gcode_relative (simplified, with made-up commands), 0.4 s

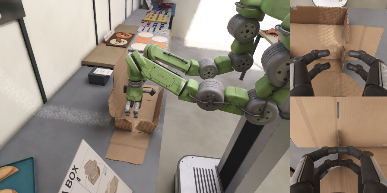R 570 -174 77, 31 -2 -95, 7 100 0, 0, tips 19 -6 128, 18 3 128, -18 5 130, -18 -5 130. L 549 88 120, 0 0 -100, 7 100 0, 40, tips 18 28 130, 18 -28 130, -18 -28 131, -18 28 130. Base. Camera 471 764 697, 4 -81 -58, -99 -9 7

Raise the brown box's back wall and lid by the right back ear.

T1 G91 G1 X0.0 Y0.3 Z0.0
T2 G91 G1 X-5.1 Y21.8 Z-0.5 A0.0 B0.0 C0.0 S39.9
